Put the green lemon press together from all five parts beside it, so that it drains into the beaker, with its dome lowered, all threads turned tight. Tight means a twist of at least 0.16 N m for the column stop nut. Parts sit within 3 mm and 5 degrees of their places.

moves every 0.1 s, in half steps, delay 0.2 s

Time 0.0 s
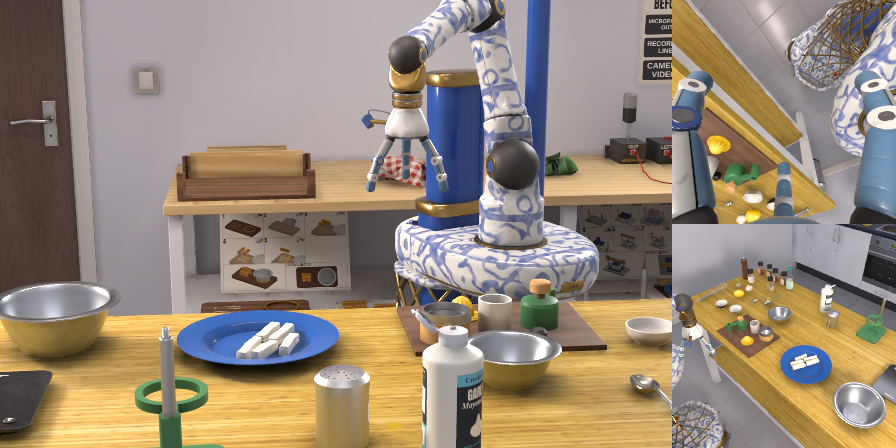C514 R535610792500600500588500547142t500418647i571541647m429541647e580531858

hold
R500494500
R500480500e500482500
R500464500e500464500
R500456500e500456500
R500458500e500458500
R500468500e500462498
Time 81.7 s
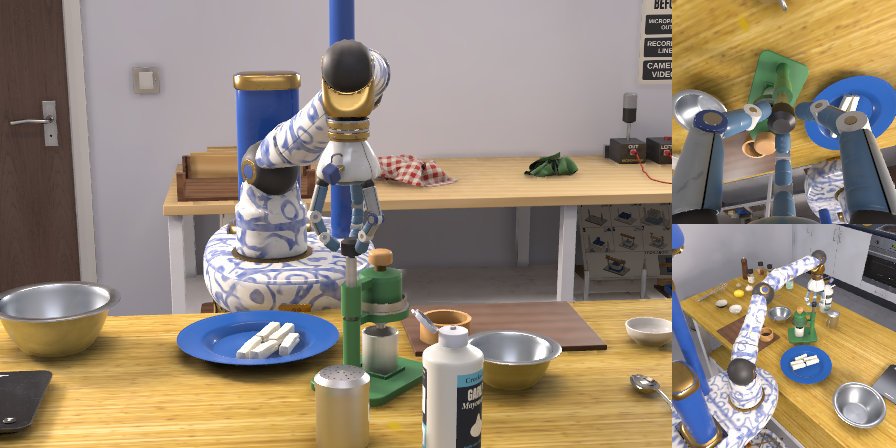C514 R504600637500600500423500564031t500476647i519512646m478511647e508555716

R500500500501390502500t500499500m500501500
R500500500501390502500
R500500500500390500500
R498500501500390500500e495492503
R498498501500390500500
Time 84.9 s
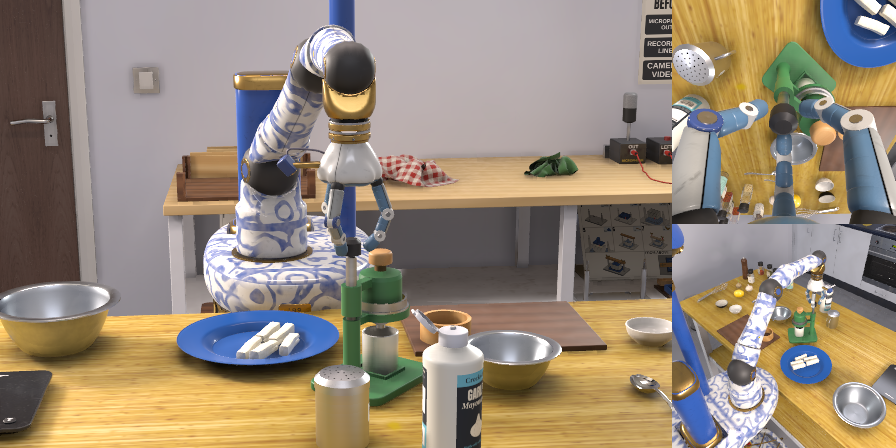C514 R504600637500600500545500590037t500473646i523513646m477513646e493545717

Rt500504500i496498500m504498500
R500498500500502500500
Rt500504500m504498500
R498500501500504500500t500504500i496498500m504498500
Rt500504500i496498500m504498500
R500500500500510500500t500504500i499499500m499500500
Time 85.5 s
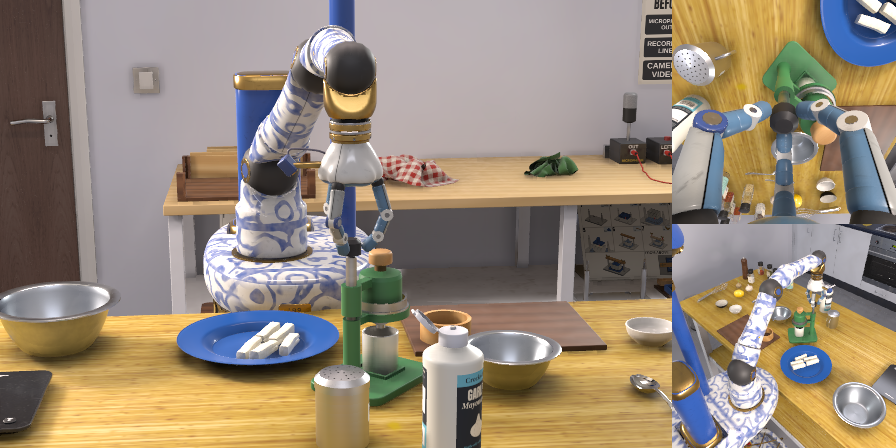C514 R504600637500600500546500589029t500477646i519511646m481512646e493545717

R500500500500548500500t500502499i497498498m504497498
R500500500500588500500t500506497i491495495m509494495
R501500502498606501500t500508496i487494494m514492493
R500498500498610501500t500509496i486494494m513491493e518506503
R500498500500610500500m512491494
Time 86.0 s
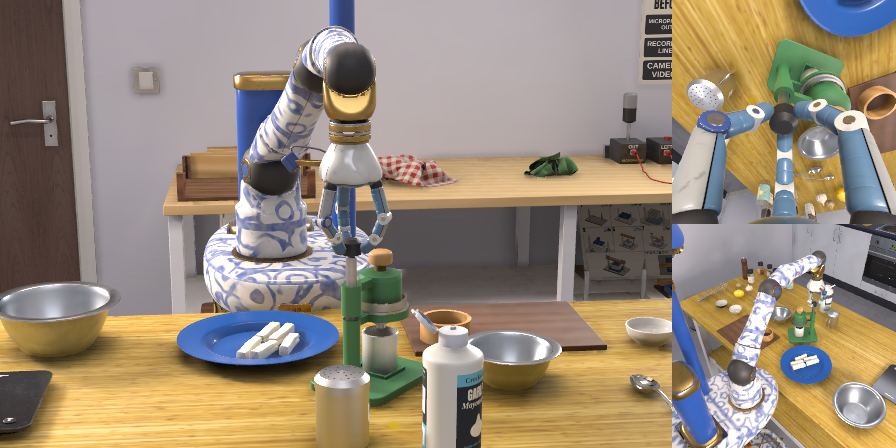C514 R504600637500600500580500560025t500480646i518509646m482511646e494545717

R499498498500610500500i487495494
R497496499500610500500
R497496499500610500500
R497498499500610500500e517508502
R497496499500610500500
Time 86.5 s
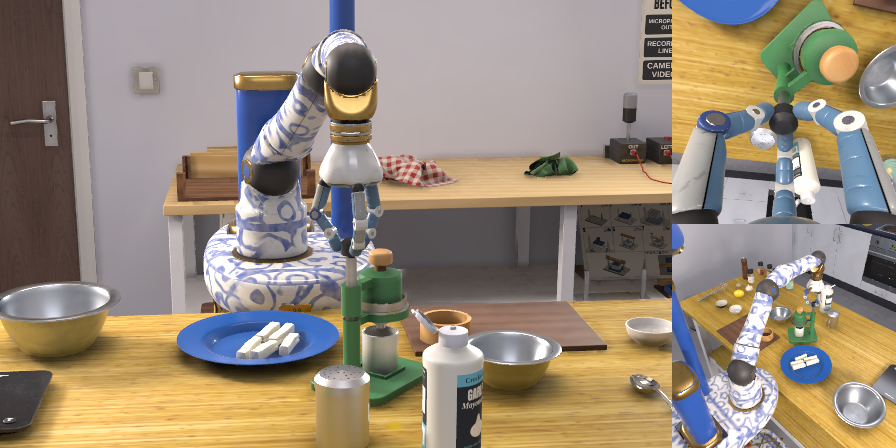C514 R505600637500600500593500462024t500480646i517509646m483511646e498547717

R497496499500612500500
R496496500500610500500
R497496502498610501500t500509496i486496494m511491494
R498496501498610501500e514510501
R498496501500610500500
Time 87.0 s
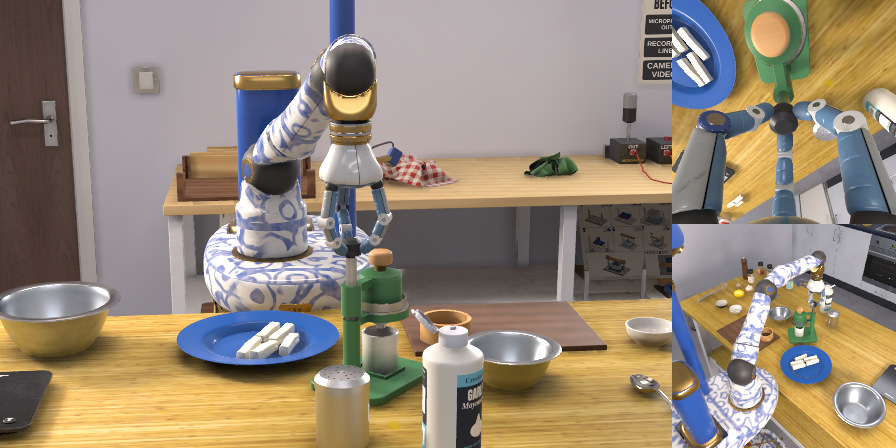C514 R505601637500600500515500401024t500480646i518509646m483511646e501549717

R496496500499610498500
R496496500499610498500
R497496502500610500500e514512496
R497496502500610500500
R498496501500612500500
